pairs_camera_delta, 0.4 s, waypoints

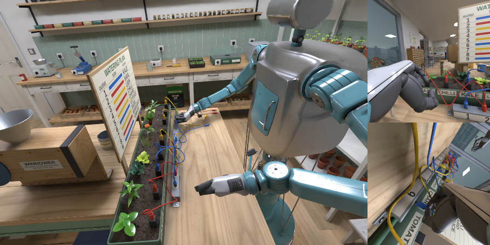R -62 -22 1114, -95 16 27, -14 54 -83, 0, tips 17 38 106, 19 54 108, 7 44 64. L 59 207 564, -60 36 71, 77 2 64, 12, tips 17 -28 106, 17 -66 108, 6 -44 74. Base. Camera 652, -7 -84 -54

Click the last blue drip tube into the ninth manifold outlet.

R: position x=+5 y=+14 z=+15 rotation rx=+0.2 ry=+0.6 rz=-0.5 thumb thumb_x=+4 thumb_y=+23 thumb_z=-16 index index_x=+6 index_y=-23 index_z=-18 middle middle_x=+0 middle_y=+1 middle_z=-1 | L: position x=-1 y=+0 z=+1 grip=+1 thumb thumb_x=+0 thumb_y=+1 thumb_z=+0 index index_x=+0 index_y=+0 index_z=+0 middle middle_x=+0 middle_y=+0 middle_z=-1 | base forward=+0 left=+0 turn_left=+0.0
